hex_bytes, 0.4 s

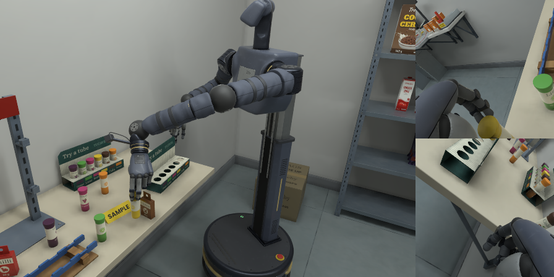R -134 660 1532, 0 100 0, -48 0 -88, 34, tips 15 13 124, 15 80 125, 7 43 75, -10 40 66, -21 39 59. L -224 573 850, -6 99 -14, -27 12 95, 27, tips 15 -25 124, 24 -66 126, 6 -66 125, -10 -42 56, -22 -41 51. Base. Camera 1502, 1 39 92, 100 -4 0

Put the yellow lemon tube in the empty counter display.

800800800800800800A6180080080080080080080080080080080080080080080085B7954767D483F9EFDF8800800800800800800800800800800800800800800800800800800
